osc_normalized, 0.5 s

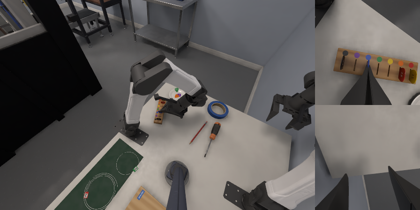R 397 -297 127, 2 1 -100, 1 100 1, 75. L 234 209 44, -15 44 -89, 94 33 0, 0. Camera -98 37 635, 49 29 -82, 51 -86 0

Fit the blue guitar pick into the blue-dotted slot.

[0.000, 0.000, 0.000, 0.000, 0.000, 0.000, -1.00, -0.001, -0.006, -0.032, -0.013, 0.002, 0.003, 1.00]
